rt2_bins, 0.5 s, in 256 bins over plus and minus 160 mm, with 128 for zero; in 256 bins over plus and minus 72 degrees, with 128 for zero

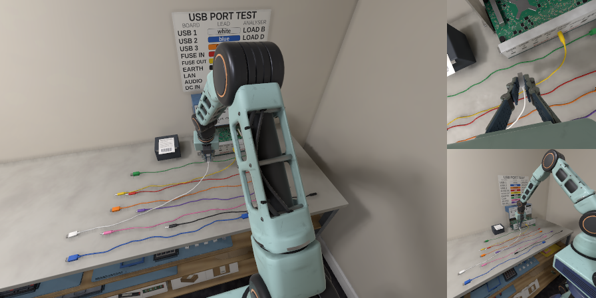R 628 32 936, 31 -5 -95, -15 -99 1, 15. Base. Camera 1 115 1555, 72 -18 -67, -24 -97 0

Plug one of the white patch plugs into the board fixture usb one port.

0 161 124 105 128 128 141 255 128 128 128
